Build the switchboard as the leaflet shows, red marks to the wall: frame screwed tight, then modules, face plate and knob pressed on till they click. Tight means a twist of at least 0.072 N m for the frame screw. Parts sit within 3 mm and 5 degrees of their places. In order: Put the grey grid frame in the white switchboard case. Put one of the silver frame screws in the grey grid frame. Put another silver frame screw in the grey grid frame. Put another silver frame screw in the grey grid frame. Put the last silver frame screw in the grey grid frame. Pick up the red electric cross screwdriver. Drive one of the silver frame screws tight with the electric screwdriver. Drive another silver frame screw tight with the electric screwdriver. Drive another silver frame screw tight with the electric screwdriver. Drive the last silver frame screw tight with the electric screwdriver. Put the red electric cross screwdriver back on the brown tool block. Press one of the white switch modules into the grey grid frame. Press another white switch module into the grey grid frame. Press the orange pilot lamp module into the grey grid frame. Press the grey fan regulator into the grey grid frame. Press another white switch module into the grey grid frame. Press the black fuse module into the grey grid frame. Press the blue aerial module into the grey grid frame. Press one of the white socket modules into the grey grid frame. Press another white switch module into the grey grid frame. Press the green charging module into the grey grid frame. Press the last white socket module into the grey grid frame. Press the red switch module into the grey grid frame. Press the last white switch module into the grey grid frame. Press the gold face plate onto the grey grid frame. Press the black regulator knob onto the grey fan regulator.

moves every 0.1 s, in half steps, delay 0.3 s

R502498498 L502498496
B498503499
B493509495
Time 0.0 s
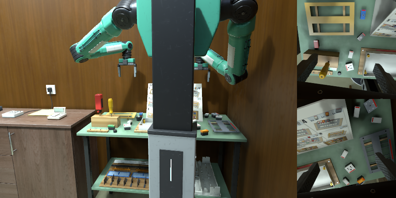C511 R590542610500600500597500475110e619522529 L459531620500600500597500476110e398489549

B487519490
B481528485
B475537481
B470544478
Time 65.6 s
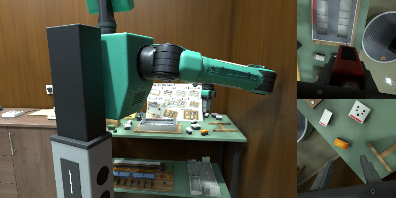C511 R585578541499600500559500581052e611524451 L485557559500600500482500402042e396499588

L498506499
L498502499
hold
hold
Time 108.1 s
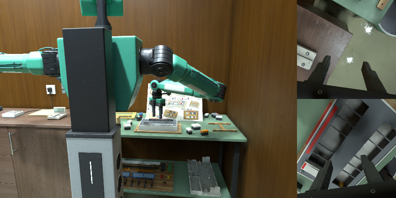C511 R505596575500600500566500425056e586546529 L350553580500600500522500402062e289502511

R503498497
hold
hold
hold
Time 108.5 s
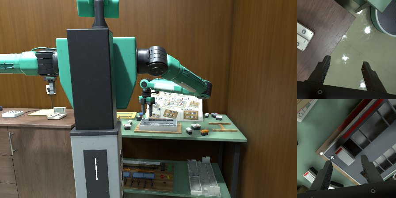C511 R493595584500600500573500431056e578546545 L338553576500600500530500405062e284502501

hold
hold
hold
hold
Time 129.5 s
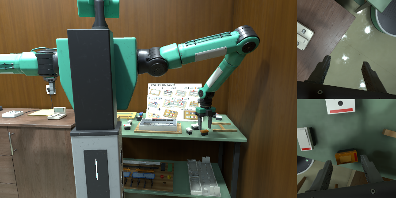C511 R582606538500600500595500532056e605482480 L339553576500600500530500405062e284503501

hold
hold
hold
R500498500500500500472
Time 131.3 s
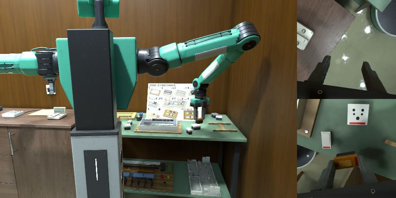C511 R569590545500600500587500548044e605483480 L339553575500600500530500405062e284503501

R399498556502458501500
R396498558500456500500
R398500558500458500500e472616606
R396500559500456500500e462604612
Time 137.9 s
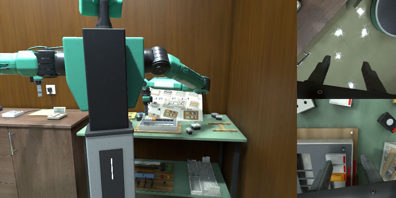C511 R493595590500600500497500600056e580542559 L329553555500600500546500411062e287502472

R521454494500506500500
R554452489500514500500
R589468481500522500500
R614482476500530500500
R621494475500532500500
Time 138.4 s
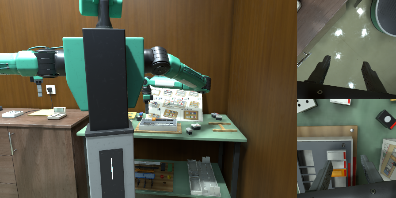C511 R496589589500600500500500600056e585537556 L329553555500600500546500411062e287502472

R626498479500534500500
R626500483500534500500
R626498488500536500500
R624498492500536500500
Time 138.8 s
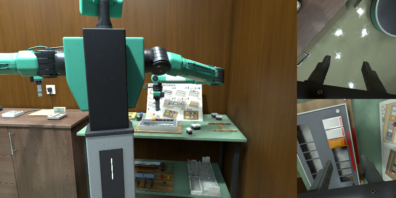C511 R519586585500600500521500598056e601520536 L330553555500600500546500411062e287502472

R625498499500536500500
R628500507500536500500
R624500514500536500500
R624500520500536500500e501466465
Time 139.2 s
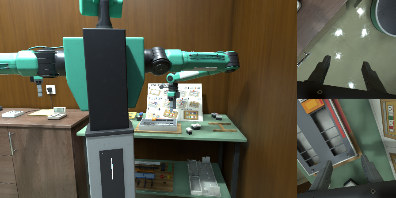C511 R546586583500600500545500589056e608498519 L329553555500600500546500411062e287502472

R620498532500536500500
R619498543500538500500
R612498552499536497500
R607500563499536497500
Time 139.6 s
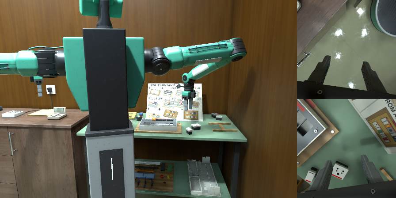C511 R572587586500600500567500574056e608490511 L329553555500600500546500411062e287503472

R599500575501536498500
R595500584501534498500
R590498588501532498500
R588500589501532498500
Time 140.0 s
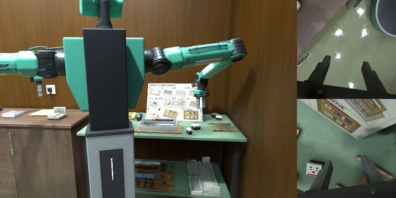C511 R595586598500600499584500554056e608495515 L330553555500600500546500411062e287503472

R588502589501532498500
R583512585501532498500
R564538569501526498500e456570585
R545564549501518498500e455558578
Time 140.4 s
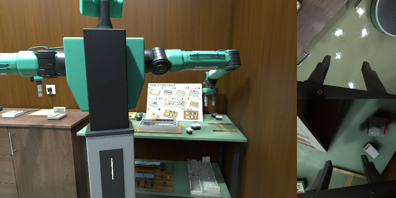C511 R615587616499600500595501532056e605510529 L330553555500600500546500411062e287503472

R523564527502510496500
R506548510
R500524500
R498506499
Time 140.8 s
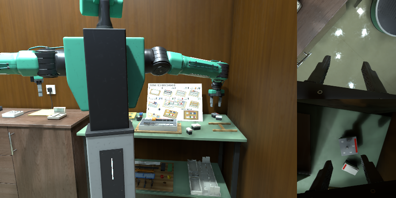C511 R628596629498600500599502516056e597522544 L330553555499600500546500411062e287502472

hold
hold
hold
hold
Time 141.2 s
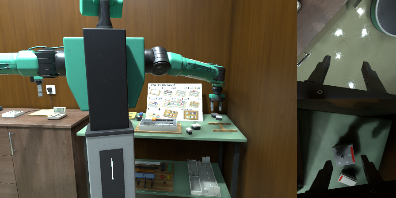C511 R628601630500600500599500515056e596524545 L330553555499600500546500411062e287502472

hold
R496496498
hold
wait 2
R497514496
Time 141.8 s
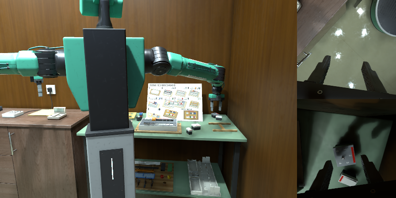C511 R628601630500600500599500515056e596524544 L330553555500600500546500411062e287502472

R495532497
R495538497
R496530498
R499514497
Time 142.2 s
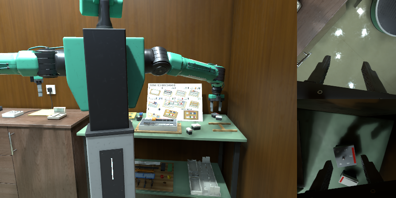C511 R627604630500600500599500515056e596526545 L330553555500600500546500411062e287502472

hold
hold
hold
R499498497500500500472
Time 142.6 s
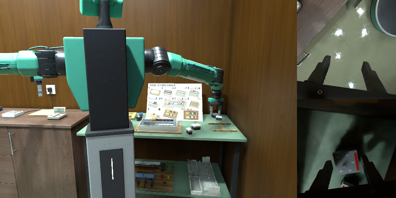C511 R627608630500600500599500515056e595528546 L330553555500600500546500411062e287502472

hold
hold
hold
R498494499
R499476497
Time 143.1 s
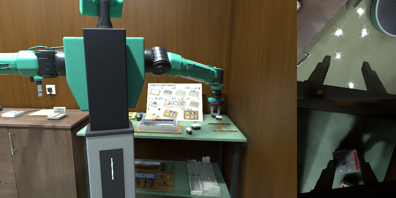C511 R627609630500600500599500515044e595528546 L330553555500600500546500411062e287502472

R497452496
R492424485500496500500
R480410468500490500500
R461424439500482500500
R440454413499474502500
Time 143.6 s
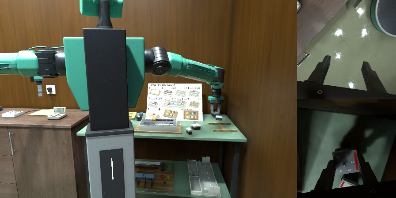C511 R627602629500600500599500515044e598523542 L330553555499600500546500411062e287502472

R428482396498468504500
R423494394498468504500
R417498395499466502500
R414498403499466502500
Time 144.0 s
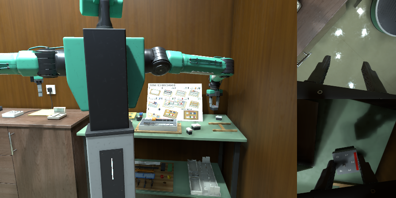C511 R618590616501600500595499530044e606506525 L330553555499600500546500411062e287502472

R408498406499464502500e502444454
R403498411499464502500
R397498419499462502500
R393498428499462502500
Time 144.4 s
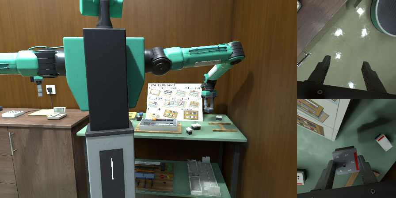C511 R601590596501600500585499552044e608490513 L330553555500600500546500411062e287502472

R386498442499462502500
R381500453499462502500
R379500470499464502500
R376498484499464502500
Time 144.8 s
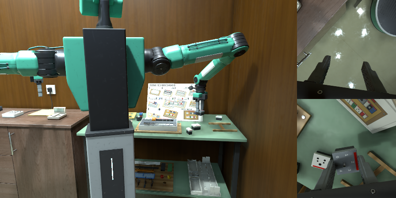C511 R579589581501600500568499573044e608484508 L330553555500600500546500411062e287502472

R376498500500466500500
R374498508500466500500
R376500513500468500500
R375500515499468502500
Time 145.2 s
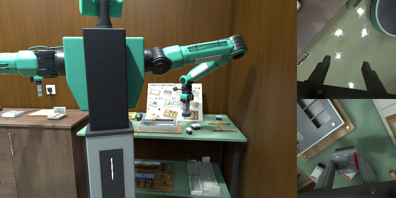C511 R550589576500600500544500590044e608494516 L329553555500600500546500411062e287502472

R384498515500470500500
R398500513502472501500e455592578
R432514507502482501500e462564555
R465526503500492500500
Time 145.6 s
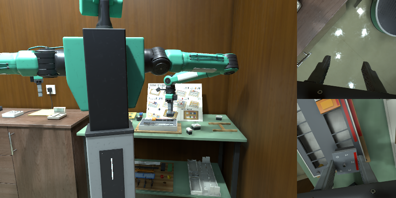C511 R527590579500600499525500597044e603518533 L330553555500600500546500411062e287502472

R489522499
hold
hold
hold
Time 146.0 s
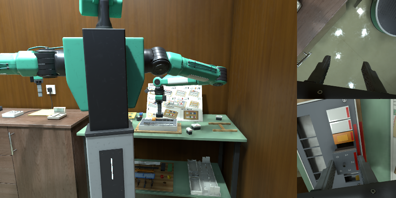C511 R515593581501600500514500599044e597528540 L329553555500600500546500411062e287502472

hold
hold
R502498496
R504500497
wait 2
R501498498
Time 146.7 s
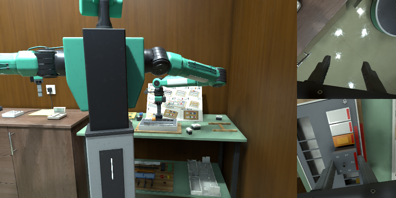C511 R515594581501600500514500599044e598528540 L329553555500600500546500411062e287502472

hold
R501500498
R500506500500498500500
R500514500
R501520498
R502524496
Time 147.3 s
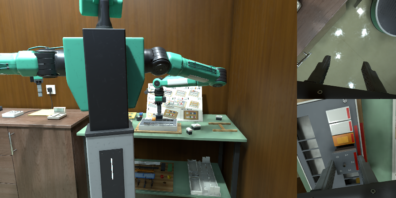C511 R515594581501600500514500599044e598528540 L329553555500600500546500411062e287502472

R501524498502500501500
R501526498
R501528498
R501526498
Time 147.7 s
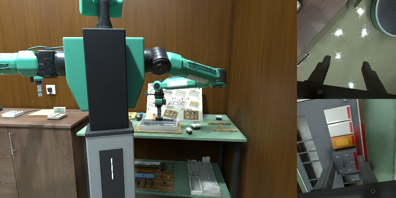C511 R515600581500600500514500599044e597530540 L329553555500600500546500411062e287502472

R501520498
R501516498
R501506498
R501500498
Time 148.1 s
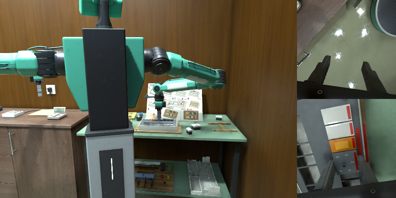C511 R515602581500600501514499599044e597531540 L329553555500600500546500411062e287502472

hold
hold
hold
hold
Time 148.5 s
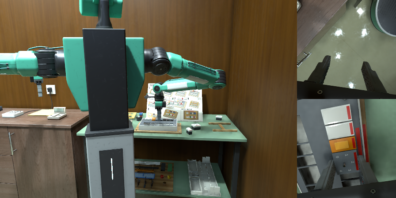C511 R515602581500600500514500599044e597531540 L329553555500600500546500411062e287502472

R501500498500500500512
hold
hold
R501498498
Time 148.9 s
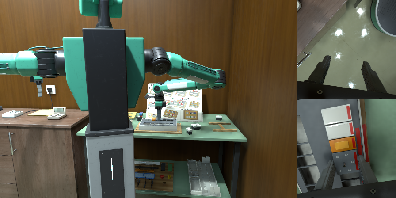C511 R515602581500600500514499599044e597531540 L329553555500600500546500411062e287502472

R504486497
R505464498499502502500
R530458499499514502500
R572470497500534500500
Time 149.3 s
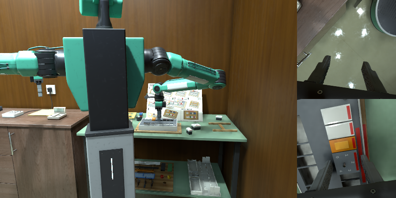C511 R515602581500600500514500599056e597530540 L329553555500600500546500411062e287502472

R608486497498548499500
R627494500500556500500
R630498503500558500500
R632498507500560500500
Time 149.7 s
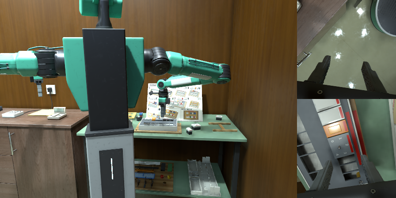C511 R528595581500600500534500594056e604517531 L329553555500600500546500411062e287502472

R631498510500560500500
R629500514501560498500
R628500520501562498500
R628500525498562499500
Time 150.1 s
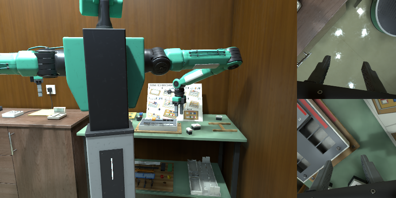C511 R555595582499600500570501572056e608497518 L329553555500600500546500411062e287502472

R627498531500560500500e501494489
R624498538500560500500
R619498547501560498500
R615500556499560497500
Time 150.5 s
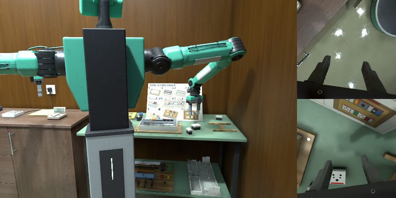C511 R582595587499600499594501534056e608490514 L329553555500600500546500411062e287502472

R613498566501558498500
R612500568501558498500
R604502564501556498500
R596506562501552498500
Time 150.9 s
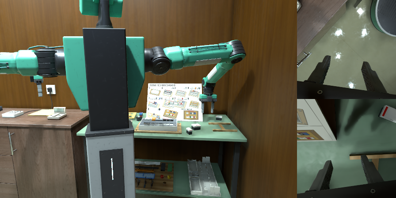C511 R607595599499600500600501491056e608496517 L330553555500600500546500411062e287502472

R575516547501540498500
R542530527501524498500
R515528510
R502514501
